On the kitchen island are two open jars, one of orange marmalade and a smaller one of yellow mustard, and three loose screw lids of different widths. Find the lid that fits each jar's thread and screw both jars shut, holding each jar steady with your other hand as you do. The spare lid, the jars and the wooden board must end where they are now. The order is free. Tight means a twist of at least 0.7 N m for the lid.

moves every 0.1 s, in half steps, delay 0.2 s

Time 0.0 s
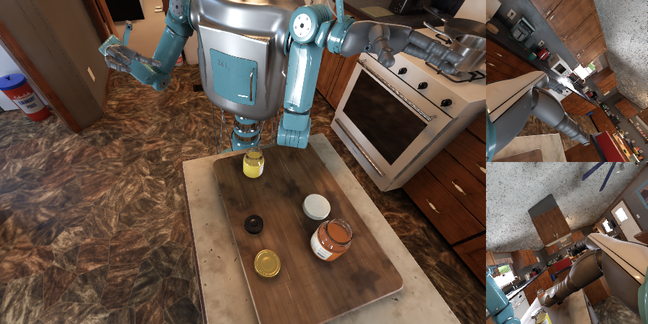C552 R436575389591508460467457416096t515488623i521606624m504606625e407637476 L570541333516498401402494484096t515512623i521394624m504394625e540614369

hold
L498500498
L491496493503504496500
L478492482508510489500
L466488470511514480500e507492495
L450484460515520472500e511490492
L435484451519526467500e508484489
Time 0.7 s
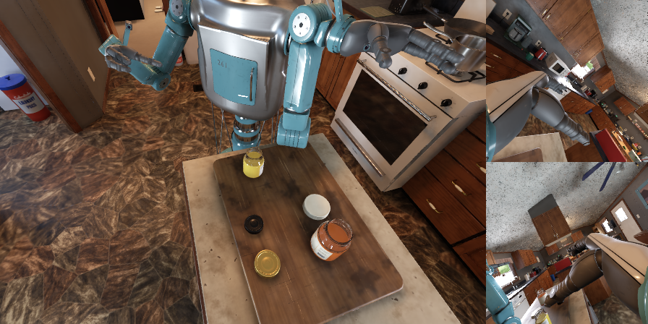C552 R436575389591508460467457416096t515488623i521606624m504606625e407637476 L568541332513500401401497487096t515512623i521394624m504394625e540613369

L420486445523532459500e508482489
L408490441526536449500e510480487
L396496439529540442500e512476486
L388506440532542436500e515472484
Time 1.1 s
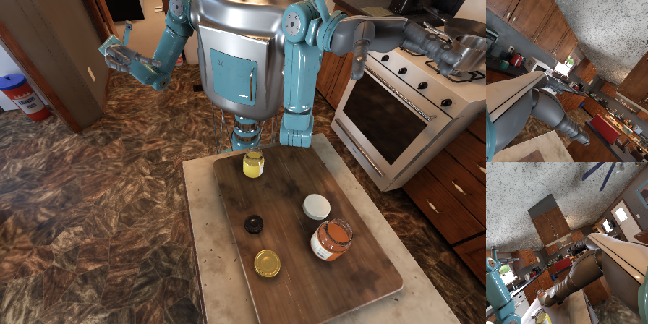C552 R436575389591508460467457416096t515488623i521606624m504606625e407637477 L556538323499510401402519503096t515512623i521394624m504394625e542610366

L381520443533544430500e517470484
L381534447534548424500e517470484
L386548454534552422500e519468485
L395562461537554421500e521466485
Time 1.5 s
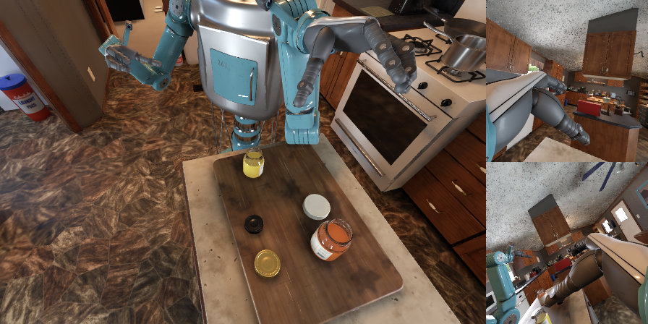C552 R436575389591508460467456416096t515488623i521606624m504606625e407637477 L529540309480541411430557542096t515512623i521394624m504394625e544604363

L406574469537556421500e522464487
L421582477536558423500e522464487
L437586486536558427500e524464490
L457588493537560433500e526464490
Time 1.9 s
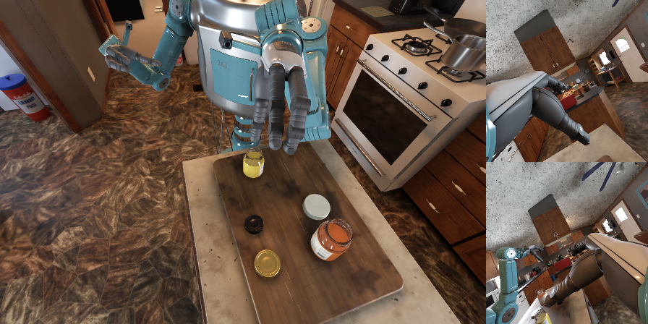C552 R436575389591508460467456416096t515488623i521606624m504606625e407637476 L506554301485574435492565576096t515512623i521394624m504394625e548597360

L474586500536562441500e528464492
L489582504536562449500e527466494
L501572508537560457500e527462494
L510562512536556467500e527466496
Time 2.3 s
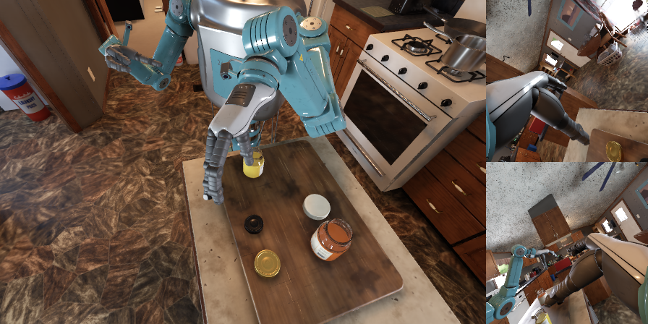C552 R436575389591508460467457416096t515488623i521606624m504606625e407637477 L497572300503590457547537580096t515512623i521394624m504394625e553589358

L518550513532552479500e527472498
L522538516530550489500e525470498
L524528514527546494500e522474499
L522518512524540502500e520478501
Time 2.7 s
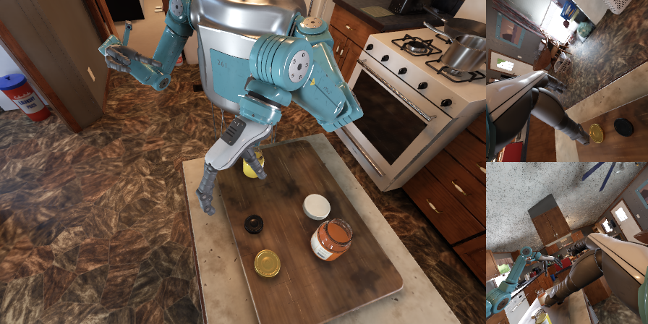C552 R436575389591508460467457416096t515488623i521606624m504606625e407637477 L499588303517596479585496552096t515512623i521394624m504394625e559582357

L521510509521534505500e520476503
L523504508517528509500e520480503
L521500507512524512500e518486501
L517496505510520512500e514488502
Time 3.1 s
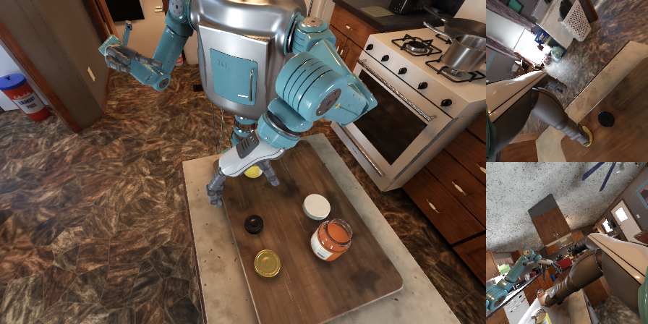C552 R436575389591508460467457416096t515488623i521606624m504606625e407637477 L503592306514599490596489525096t515512623i521394624m504394625e564576357

L514494502508516511500e510488502
L510494502507512509500e506488501
L508496499503508507500e508494503
L504498499501504504500
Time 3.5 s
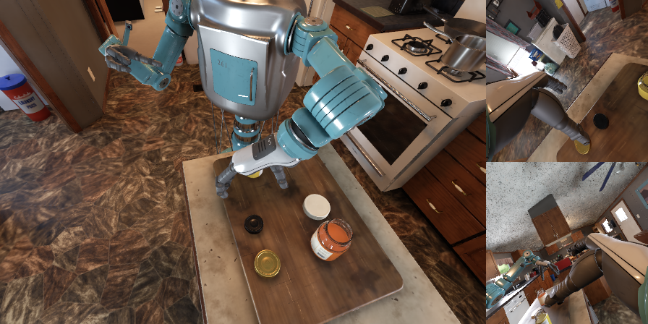C552 R436575389591508460467457416096t515488623i521606624m504606625e407637477 L507592307504600498600496506096t515512623i521394624m504394625e567574358

L502500500
hold
hold
hold
